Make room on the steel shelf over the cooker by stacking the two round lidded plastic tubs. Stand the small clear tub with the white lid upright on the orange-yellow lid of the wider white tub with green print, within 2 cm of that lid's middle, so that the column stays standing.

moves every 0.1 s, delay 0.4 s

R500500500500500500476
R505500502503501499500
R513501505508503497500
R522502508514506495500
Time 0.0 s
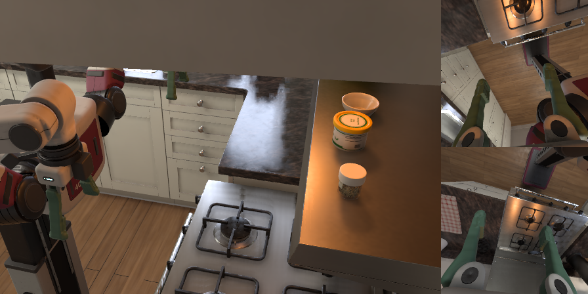C535 R437640396500600500522500598100e378597388 L468650536500600500478500403100e422601574

R530503511520509493500
R537502512524512492500
R540500513527514491500
R541497513529516491500
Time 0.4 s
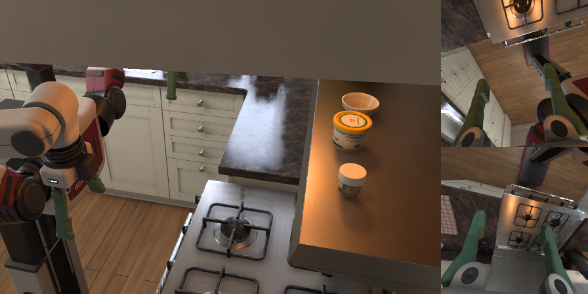C535 R440640398503600508525491596099e380597387 L468650536500600500478500403100e422601574

R539494511529517491500
R538492506528518491500
R536489502528518491500
R534487496528519490500
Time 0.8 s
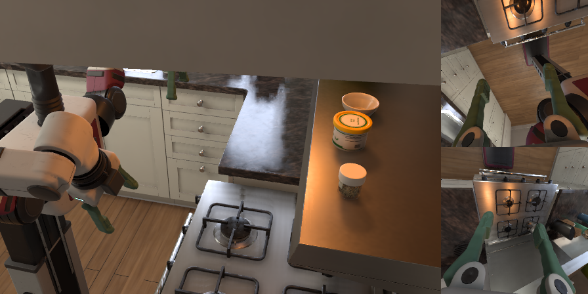C535 R456640403518589542539455580076e386600381 L469650536500600500478500403100e422601574

R532485490526519488500
R529483485526520488500
R526482480525520488500
R522482476525521488500
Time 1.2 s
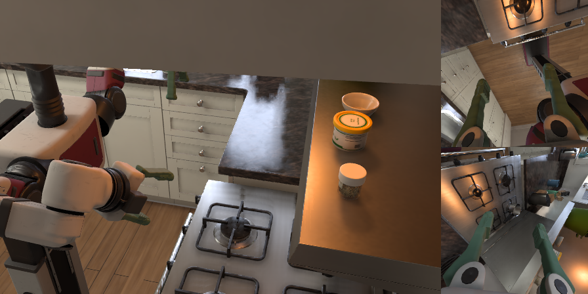C535 R473637406542562566548423542076e389607374 L468650536500600500478500403100e422601574

R520482473525521488500
R518483472526520488500
R517486471526520489500
R516489474526519492500
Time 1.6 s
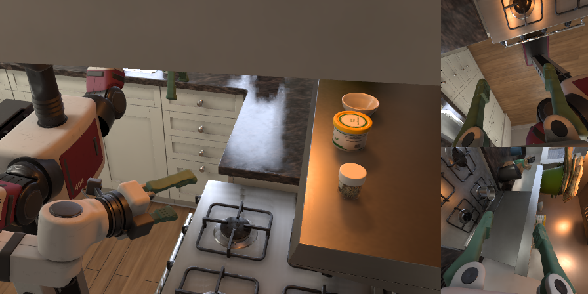C535 R485630398570527567539408496076e386619365 L468650536500600500478500403100e422601574

R516492479526517494500
R516494485525515495500
R518495491524512497500
R520494498524510499500
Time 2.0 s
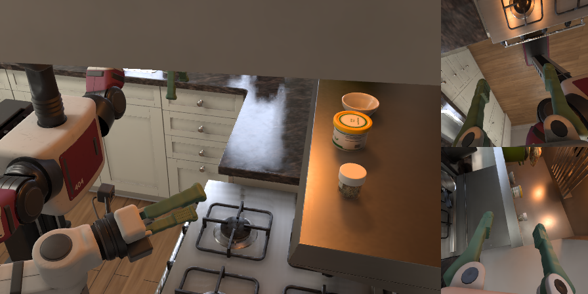C535 R492623385588492546517414452076e384641356 L468650536500600500478500403100e422601574

R523494504523508501500
R528491508522506503500
R534488511523506505500
R542487513523507509500
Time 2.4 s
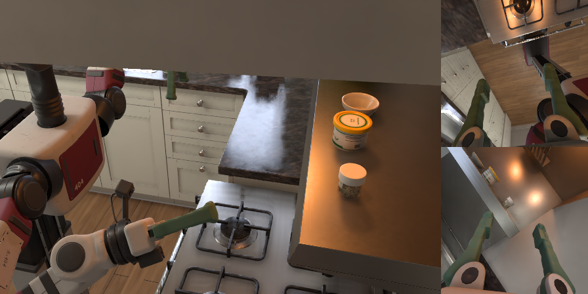C535 R500621379595475521500438422076e397669354 L468650536500600500478500403100e422601574

R550486516524508514500
R550488519521508516500
R545492521517508517500
R534496519513508516500
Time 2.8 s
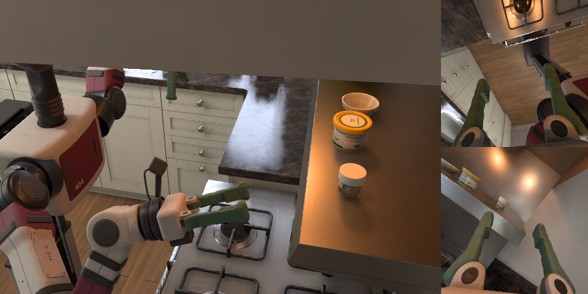C535 R513617382597477502495468405076e429685368 L468650536500600500478500403100e422601574

R523499516509508513500
R515500511506506509500
R509500508504504506500
R505500504502503504500
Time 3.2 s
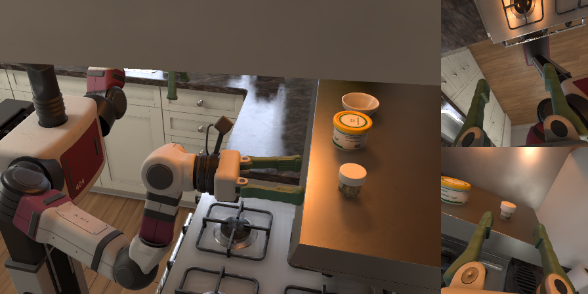C535 R534613391599502488489494401076e459672395 L469651536500600500478500403100e422601574

R502500502
hold
hold
hold
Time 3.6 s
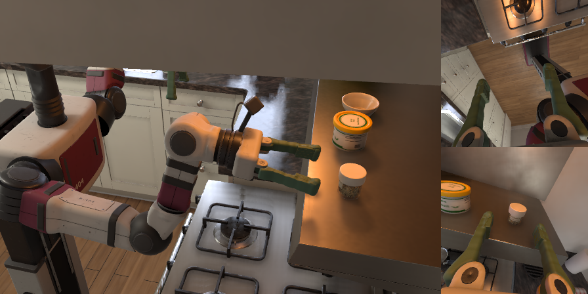C535 R540613396597517482482500402076e466662407 L468650536500600500478500403100e422601574

R500500499
R502500499
R509500497
R516499494
R523500492
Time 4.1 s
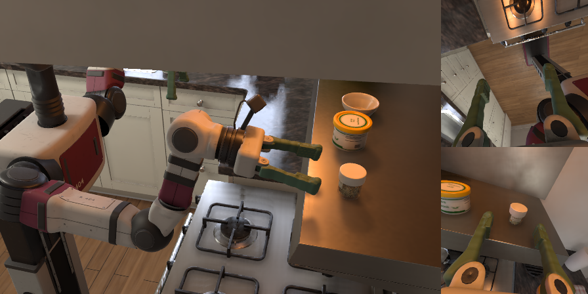C535 R541613396597517481481500402076e466661408 L468650536500600500478500403100e422601574

R526501491
R523501493
R518501495500500500486
R512501497
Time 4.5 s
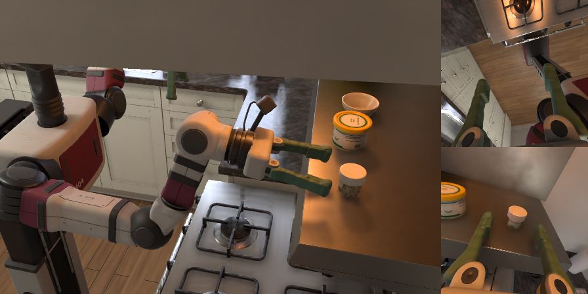C535 R546613394597518481481500402076e466659408 L468650536500600500478500403100e422601574

R507501498
hold
hold
hold
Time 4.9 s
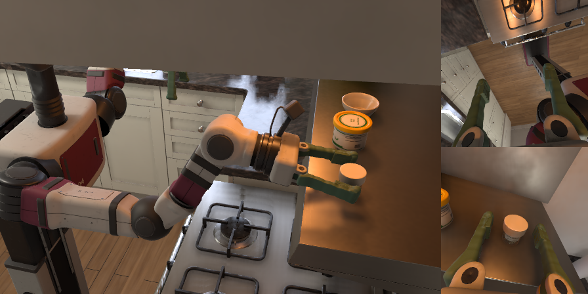C535 R556614392597518481481500402076e467654409 L469650536500600500478500403100e422601574

R500500500500500500469
hold
hold
hold
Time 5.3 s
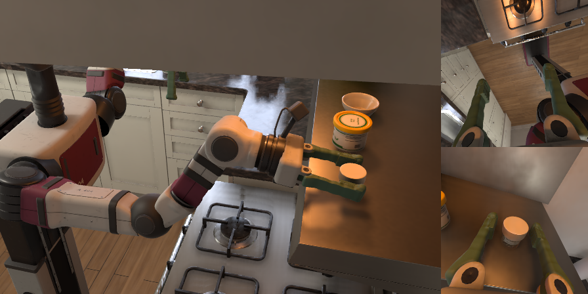C535 R557614392597518481481500402062e467653410 L468650536500600500478500403100e422601574

hold
hold
hold
hold
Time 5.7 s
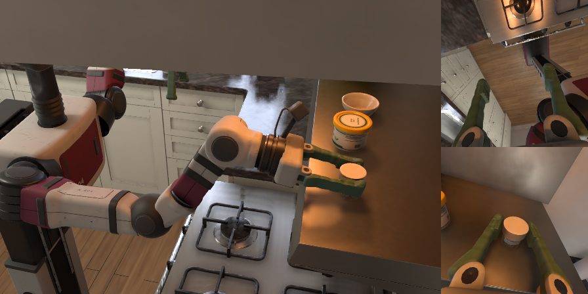C535 R557614392597518481481500402038e467653410 L468650536500600500478500403100e422601574

R500492500
R500484501
R500476505
R501472511500498499500
R504472522500496499500
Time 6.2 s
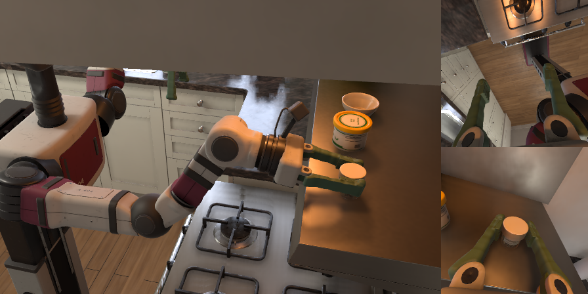C535 R557614392597518481481500402037e467653410 L468650536500600500478500403100e422601574

R506475532500495500500
R508482538499494500500
R509489541499493500500
R510494541500493499500
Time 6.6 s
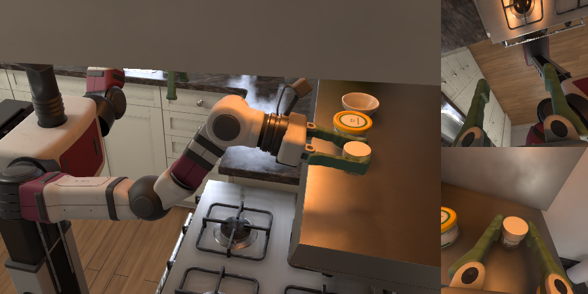C535 R558604395597517483483500401037e467643412 L468650536500600500478500403100e422601574

R509498540501493499500
R508501536500494500500
R507502530500495500500
R505503523500496500500
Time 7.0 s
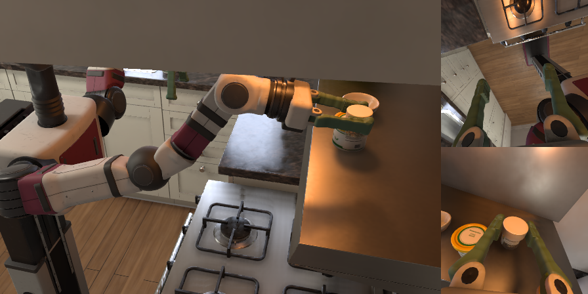C535 R561597412598517492492499400037e466633421 L468650536500600500478500403100e422601574

R503503516500497500500
R501502507
hold
hold
